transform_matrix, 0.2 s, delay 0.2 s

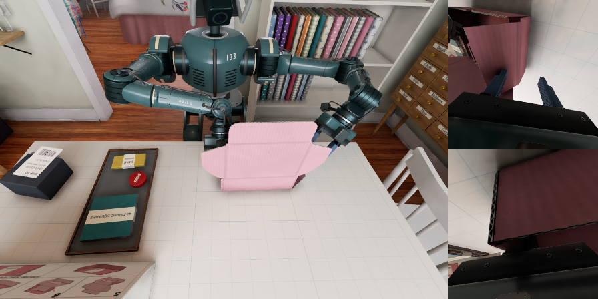R 492 22 27, 55 1 -83, 0 100 1, 10. L 481 309 105, 27 -51 -81, 13 86 -50, 64. Base. Camera 902 3 584, -67 4 -74, 3 100 3
right matrix: -0.833 -0.003 0.554 0.492 0.003 1.000 0.008 0.022 -0.554 0.008 -0.833 0.027; gripper: 0.010
left matrix: -0.954 0.130 0.271 0.481 -0.029 0.858 -0.512 0.309 -0.299 -0.496 -0.815 0.105; gripper: 0.064
base: 0.000 0.000 0.000

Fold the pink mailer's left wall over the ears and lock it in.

right matrix: -0.823 -0.011 0.568 0.492 -0.009 1.000 0.006 0.022 -0.568 0.000 -0.823 0.020; gripper: 0.009
left matrix: -0.910 0.213 0.357 0.485 -0.029 0.824 -0.566 0.254 -0.415 -0.525 -0.743 0.093; gripper: 0.065
